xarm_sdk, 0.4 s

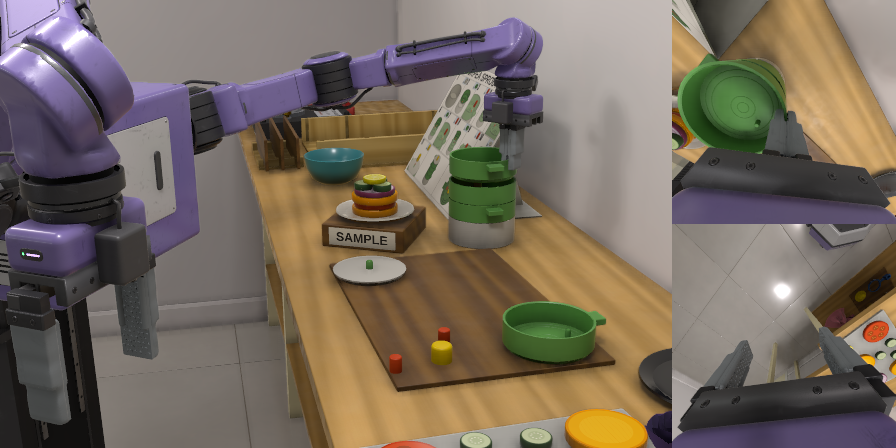R 468 -502 249, 0 0 -100, 0 100 0, 94. L 540 561 159, 0 0 -100, 95 -32 0, 4. Base. Camera 867 -954 543, -39 87 -31, 92 40 -3
right.set_servo_cartesian([467.8, -501.5, 248.5, 180.0, 0.0, -180.0])
right.set_gripper_position(850)
left.set_servo_cartesian([539.5, 560.8, 158.9, 179.9, 0.1, 71.4])
left.set_gripper_position(34)
base.move(0.0, 0.0, 0.0)

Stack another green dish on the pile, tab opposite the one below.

right.set_servo_cartesian([467.7, -501.4, 248.6, 180.0, 0.0, -180.0])
left.set_servo_cartesian([539.2, 560.7, 145.7, 180.0, 0.1, 71.3])
left.set_gripper_position(260)
